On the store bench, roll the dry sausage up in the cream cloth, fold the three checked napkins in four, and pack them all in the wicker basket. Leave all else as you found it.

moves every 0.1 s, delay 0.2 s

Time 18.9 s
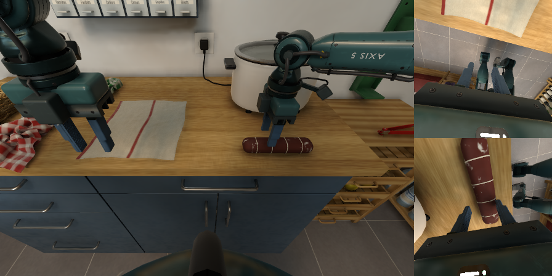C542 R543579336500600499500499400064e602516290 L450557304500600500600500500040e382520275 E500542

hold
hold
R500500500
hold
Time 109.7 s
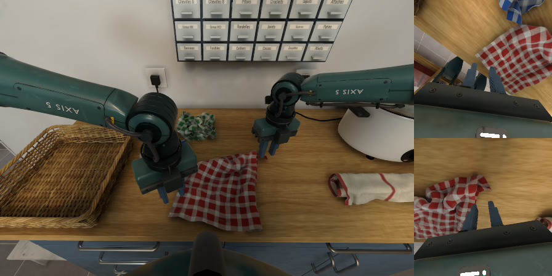C542 R546602338500600500597500526024e601523293 L482594300500600500590500543027e408518297 E500542

R489499468500507500500 L499507500500514500500
R487501465500507500500e503493495 L499507500500514500500
R487501464500507500500e500492497 L500506500500513500500
R486501463500506500500e500494498 L500507500500513500497
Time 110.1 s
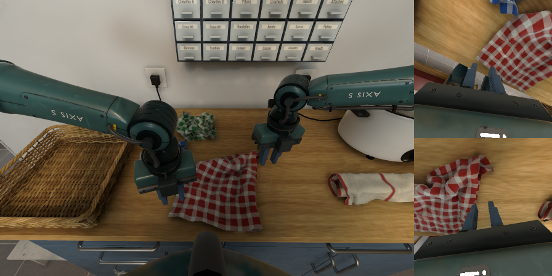C542 R543599327500600500598500519024e604521290 L481597300500600500597500524027e408521298 E500542

R486501464500506500500e498495500 L500507500500514500497
R486502465499507500500e495495502 L499507500500514500500
R487504466499507501500e494496503 L499507500500514500500
R488506469499507501500 L499508500500512500500
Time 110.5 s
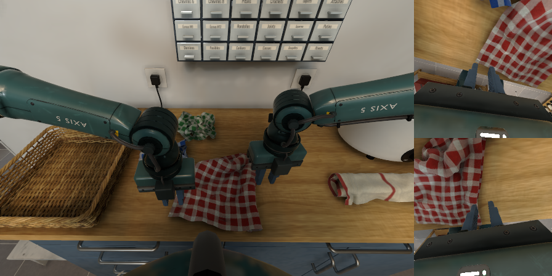C542 R537600311500600501600500509024e604517289 L481600300500600500600500503024e408523299 E500542

R489510475 L500510500500507500500
R490514480500501500500 L500512500500503500500
R491517485 L500513501
R492518489 L500513501
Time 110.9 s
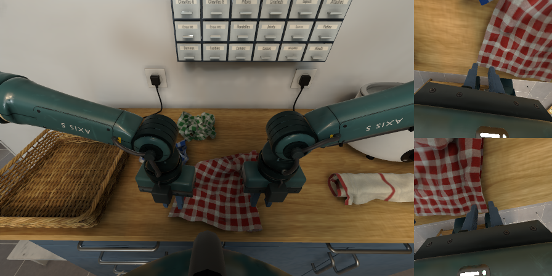C542 R532602298500600500600500500024e600517291 L481604300500600500599500486024e408525300 E500542

R496512494 L500508500
hold
hold
hold
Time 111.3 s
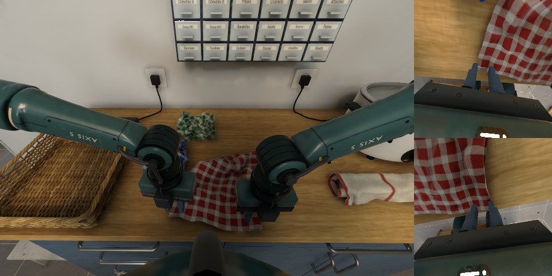C542 R529609293500600500600500500024e596520295 L481609300500600500599500486024e409528300 E500542

L500505500
L499510500e502502501
L499512500
L500510500
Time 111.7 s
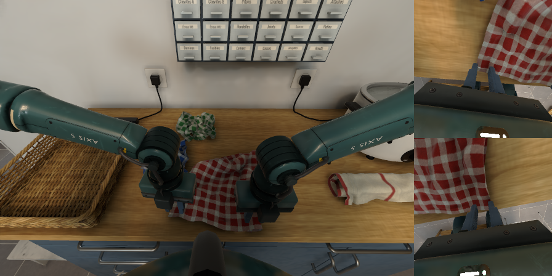C542 R529609293500600500600500500024e596520295 L481611300500600500599500486024e409529301 E500542

L500509500
L500508500
L500505500
hold
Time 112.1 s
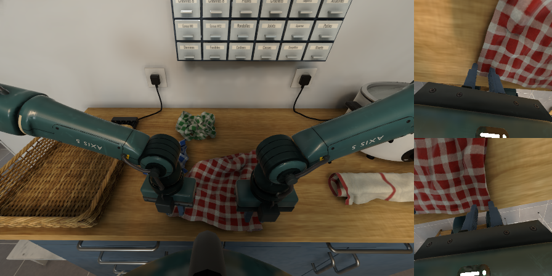C542 R529609293500600500600500500024e596520295 L481615300500600500599500486024e410531301 E500542

hold
R500500500 L500503500500500500496
hold
hold
hold
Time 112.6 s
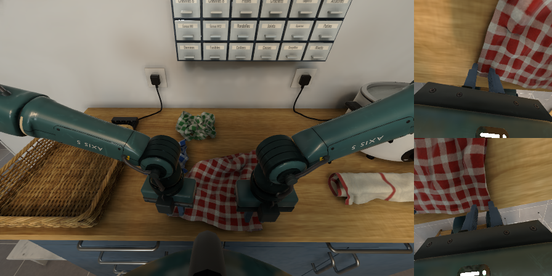C542 R529609293500600500600500500024e596520295 L481615300500600500599500486020e410531301 E500542

L499503500500500500496
hold
hold
hold
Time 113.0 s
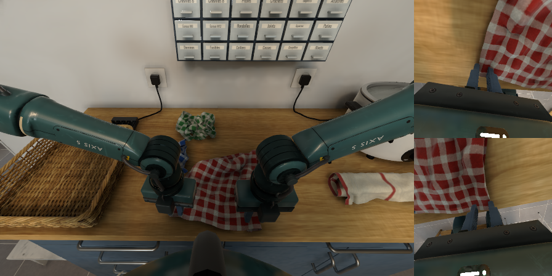C542 R529609293500600500600500500024e596520295 L481615300500600500599500486017e410531301 E500542

L499503500500500501495
hold
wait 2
L499503500499500500497
L499503500499500500505
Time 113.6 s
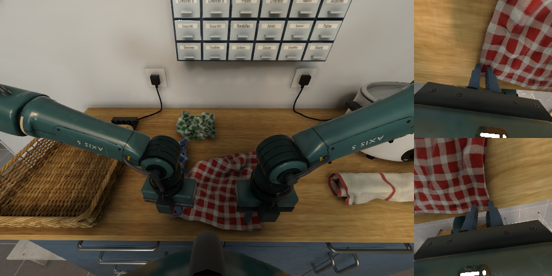C542 R529608293500600500600500500024e596520295 L481615300500600500599500486012e410531301 E500542

L499503500500500500509
hold
L499503500500500500497
hold
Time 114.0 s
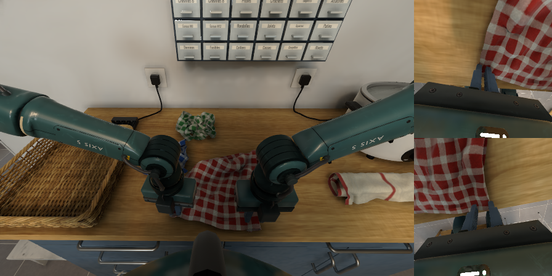C542 R529608293500600500600500500024e596520295 L481615300500600500599500485008e410531301 E500542

hold
L500503500500500500506
hold
hold
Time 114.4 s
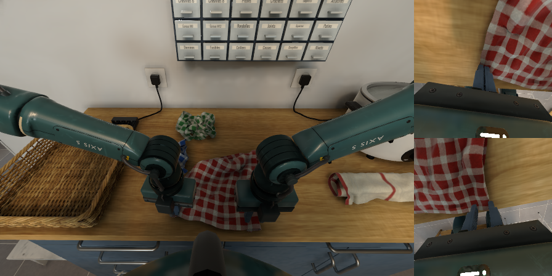C542 R529608293500600500600500500024e596520295 L481615300500600500599500486001e410531301 E500542

L499503500499500501495
hold
L500503500500499500500
hold
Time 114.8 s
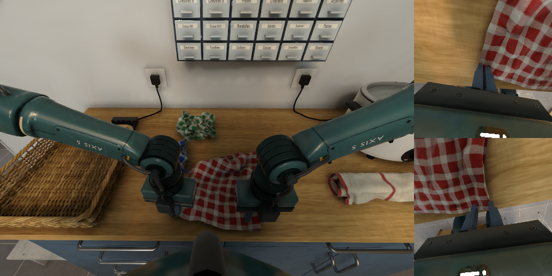C542 R529608293500600500600500500024e596520295 L481615300500600500599500485000e410531301 E500542

L499503500500500500500
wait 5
L500499500
L500494500
L500491500
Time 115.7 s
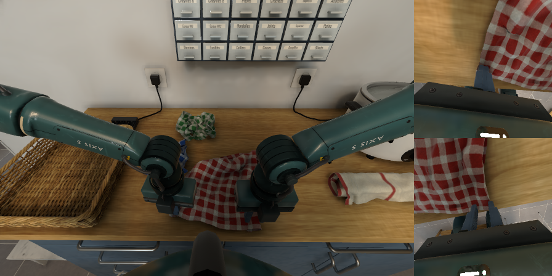C542 R529608293500600500600500500024e596520295 L481615300500600500599500486000e410530301 E500542

L500490500500500500511
L501493500
L501496500500500500522
L502497500
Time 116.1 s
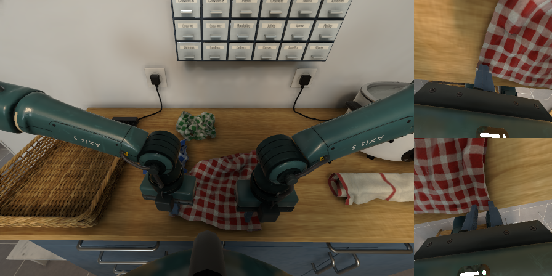C542 R529608293500600500600500500024e596520295 L481611300500600500599500486000e410529301 E500542

L502497500500500500516
L501497500
L501497500
hold
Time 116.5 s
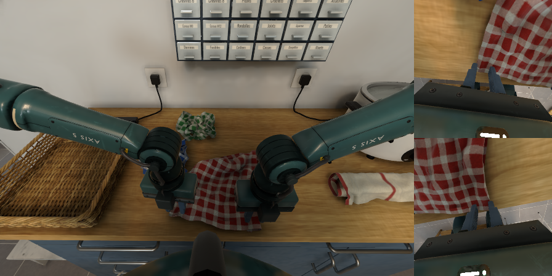C542 R529608293500600500600500500024e596520295 L481610300500600500599500486033e410528301 E500542

L500500500
hold
hold
L503504500
L506508500
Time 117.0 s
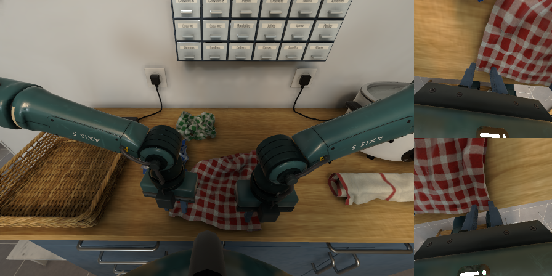C542 R529608293500600500600500500024e596520295 L482609300500600500599500486033e410528301 E500542

L505510500
L502509500
L500509500
L500508500
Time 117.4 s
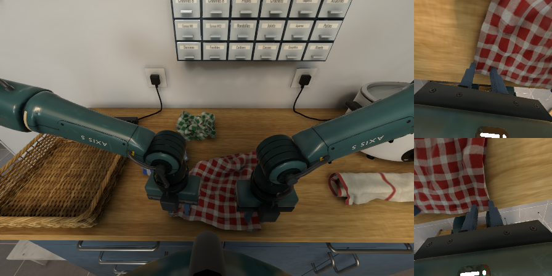C542 R529608292500600500600500500024e596520295 L483612300500600500599500486033e412529302 E500542

L500505500
hold
hold
L499502500500500500495
hold
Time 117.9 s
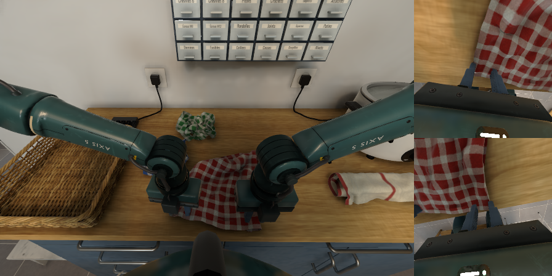C542 R529608293500600500600500500024e596520295 L483615300500600500599500486033e413531303 E500542

hold
hold
L500502500500500500495
hold
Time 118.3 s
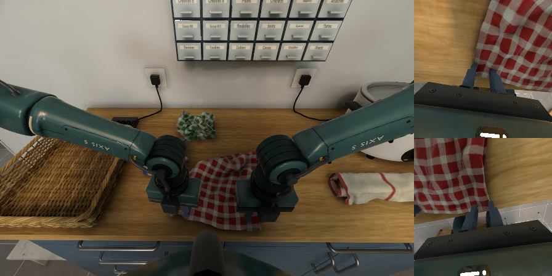C542 R529609293500600500600500500024e596520295 L483615300500600500599500486028e413531302 E500542

hold
hold
L499502500500500500495
hold
hold
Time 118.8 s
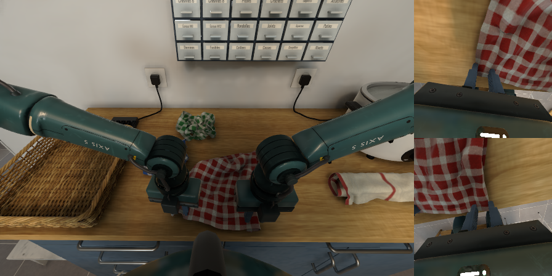C542 R529609293500600500600500500024e596520295 L484615300500600500599500486019e413531303 E500542

hold
L500502500499500501495
hold
L499502499500500500500
hold
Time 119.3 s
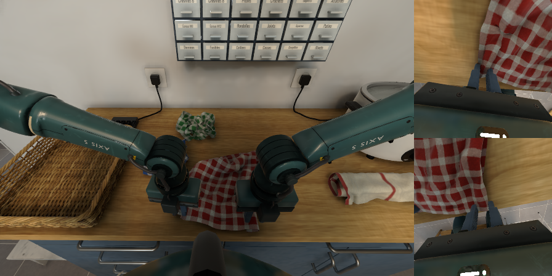C542 R529608293500600500600500500024e596520295 L483615301500600500599500486014e413531303 E500542

L499502500500500500496
hold
hold
hold
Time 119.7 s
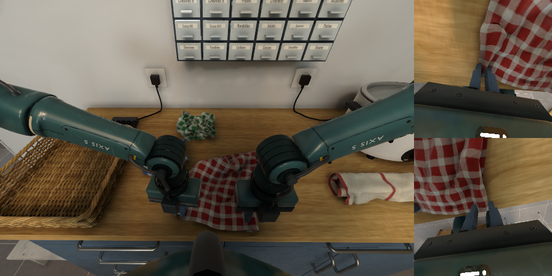C542 R529608293500600500600500500024e596520295 L483615300500600500599500486009e412531302 E500542

L500502500500500500497
hold
L499502499500500500504
hold
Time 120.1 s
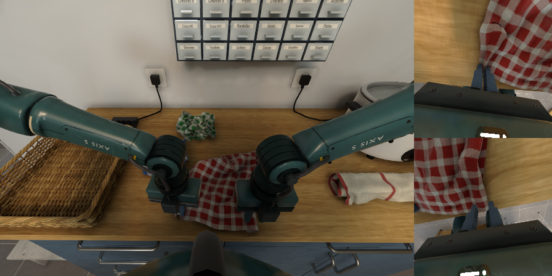C542 R529608293500600500600500500024e596520295 L483615300500600500599500486003e413531303 E500542

L500502500500500501495
hold
hold
hold
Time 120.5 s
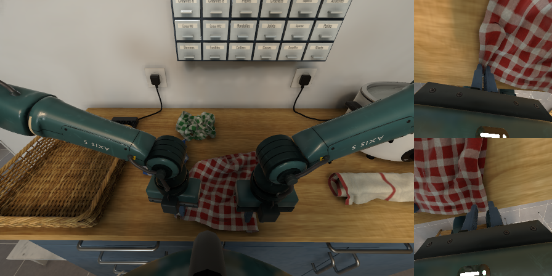C542 R529608293500600500600500500024e596520295 L484615300500600500599500486003e413531303 E500542

hold
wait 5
R498495500500500500504 L495493499500498500500
R496491500500500500509 L492485499500496500500
R495490500 L490481499500496500500e489486493
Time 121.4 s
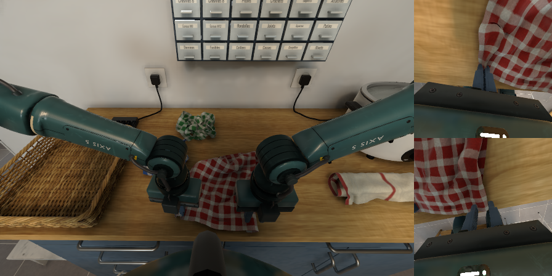C542 R528608292500600500600500500026e596519295 L483614300500600500599500487002e412531302 E500542

R495491500 L489483499499496500500
R494494501 L486487500499496500500
R493497501 L484491500500497500500
R492498501 L482493499
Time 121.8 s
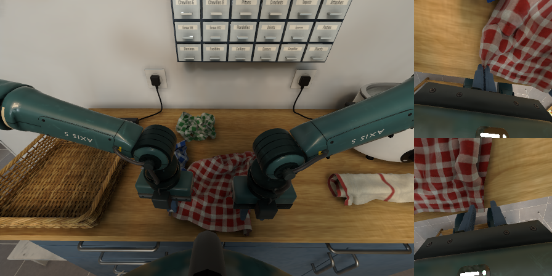C542 R526605293500600500600500500033e594518296 L478607300500600500600500493002e406527298 E500542

R491499501 L480495499500498500500
R490500501 L480495500
R490500501 L480496500500498500500
R491500501 L480496499500498500500
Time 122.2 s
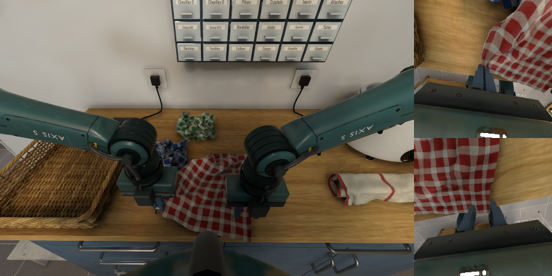C542 R523604293500600500600500500033e591518297 L470605300500600500600500496002e399526294 E500542

R491500501 L480495500500498500500
R491500501e489497503 L480495500500498500500
R491500501 L481496499
L489498500500499501500
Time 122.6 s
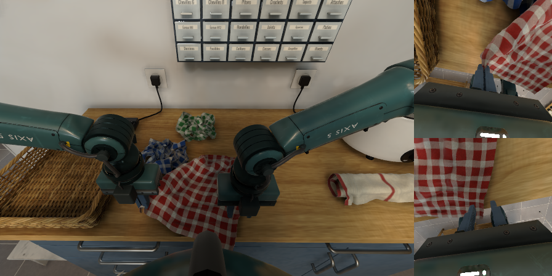C542 R519604294500600500600500500033e587518299 L461603300500600500600500499002e391526287 E500542

hold
L500500500
R500501500
hold
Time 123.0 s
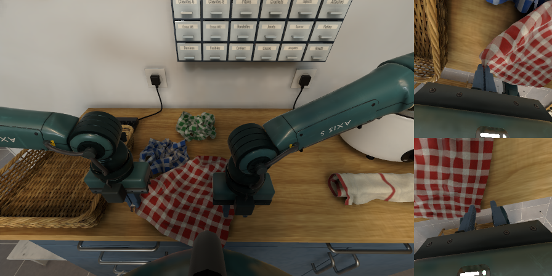C542 R517604294500600500600500500033e585517300 L457601300499600500600501500002e386526283 E500542

hold
hold
hold
R493503497500506500500 L503503500e503498503
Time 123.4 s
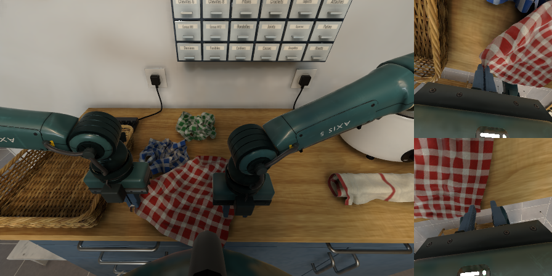C542 R517604294500600500600500500033e585517300 L457601300499600500600501500002e386526283 E500542

R486507494500512500500 L507505500e507498507
R484509493500514500500 L507506501e508500508
R484509493500514500500 L507506501500500499500
R484509492500513501500 L508505500
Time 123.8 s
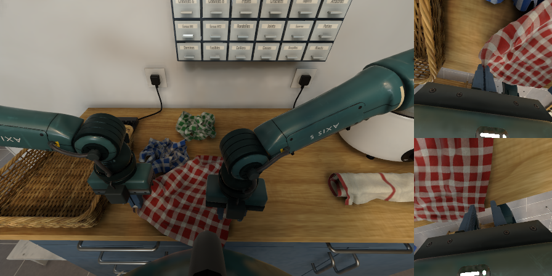C542 R513606292500600500599500488033e581517301 L459603300499600500600501500002e388525284 E500542

R484509493500512501500 L507505500
R491509496499508500500 L504503500
R497509499
R500509500
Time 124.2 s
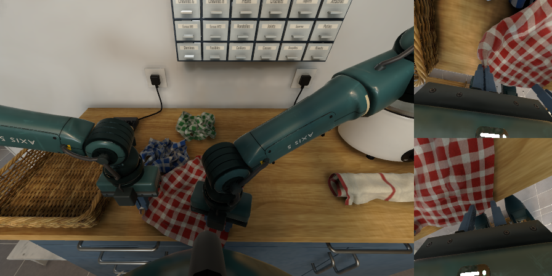C542 R507610289500600500595500469033e571521305 L462605300500600500600500500002e391526287 E500542

R501509500
R500509500
R500508500
R500505500
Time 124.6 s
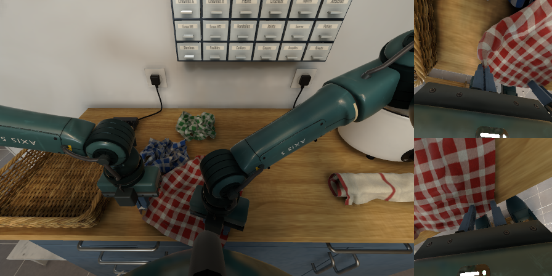C542 R507614289500600500595500469033e570523306 L462605300500600500600500500002e391526287 E500542

R500502501 L501500501
R503501506 L502501503
R505501512 L504501505
R507501515 L505501506
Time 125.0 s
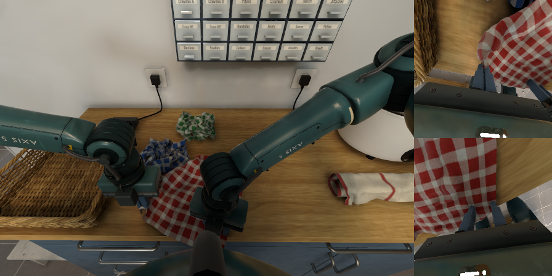C542 R507615289500600499595500469033e570524306 L462605300500600500600500500002e391526288 E500542

R507501515 L505501506
R507501515 L505501506
R507501515 L504501506
R507501515e507497498 L504501506
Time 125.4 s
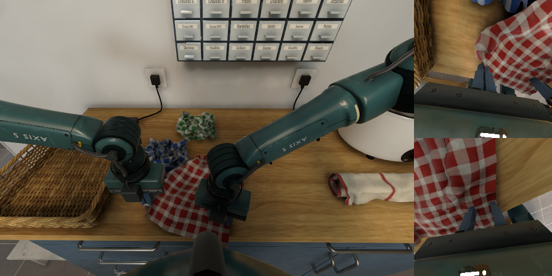C542 R510615296500600499595500469033e575524305 L465606303500600500600500500002e394526290 E500542

R507501515 L505501506
R507501515 L505501506
R507501514 L505501506
R507501515 L504501505
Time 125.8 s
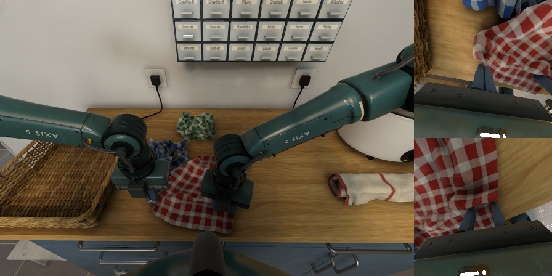C542 R512616302500600499595500469033e577524304 L466606305500600500600500500002e395527291 E500542

R506500514 L504501505
R504494507 L503500504
R501488500
R500484497501500500500
